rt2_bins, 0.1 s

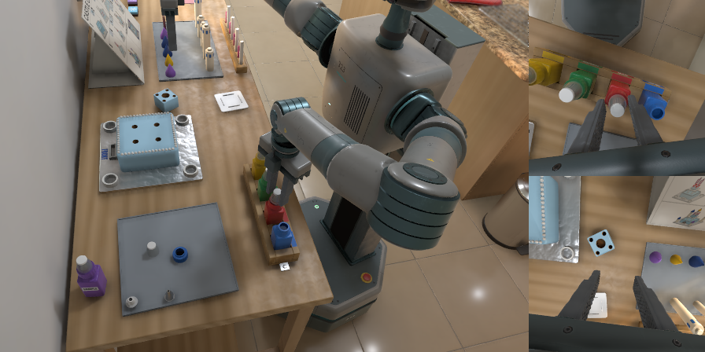R 457 -498 1068, 0 0 -100, -26 -96 0, 56. L 398 126 984, -1 0 -100, -23 97 0, 38. Base. Camera 768 632 1767, -35 -55 -75, -89 45 9

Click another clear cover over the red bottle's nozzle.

0 128 128 128 128 128 128 143 128 128 135 128 128 128 180 128 128 128
